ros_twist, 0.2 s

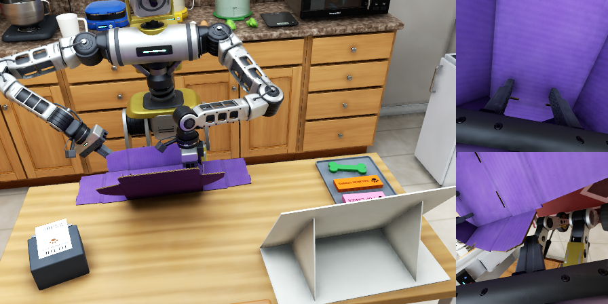R 278 -170 25, 2 64 -77, -17 -75 -63, 0. L 399 79 15, 0 0 -100, -100 -2 0, 60. Base. Camera 1460 75 840, -81 10 -57, 13 99 -3

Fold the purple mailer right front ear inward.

right_twist: {linear: {x: 0.108, y: -0.012, z: 0.015}, angular: {x: -0.15, y: -0.13, z: 0.06}}
right_gripper: {position: 0.000}
left_twist: {linear: {x: 0.000, y: 0.000, z: 0.000}, angular: {x: 0.00, y: 0.00, z: 0.00}}
left_gripper: {position: 0.060}
cmd_vel: {linear: {x: 0.000, y: 0.000}, angular: {z: 0.00}}
